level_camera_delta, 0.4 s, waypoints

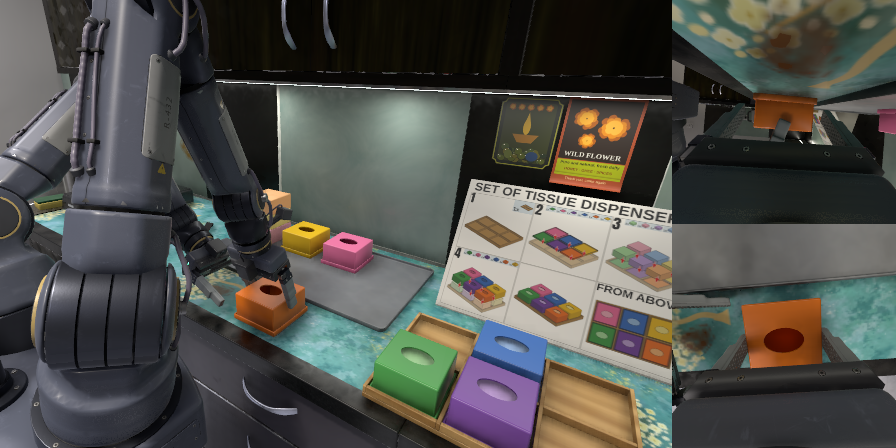R -120 403 644, 17 95 25, 84 0 -54, 100. L -194 421 691, 74 47 -48, 54 1 84, 110. Base. Camera 462, 1 36 93, 100 -3 0

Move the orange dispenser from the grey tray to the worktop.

R499506500500500500486 L507501496500500500500 B500500500
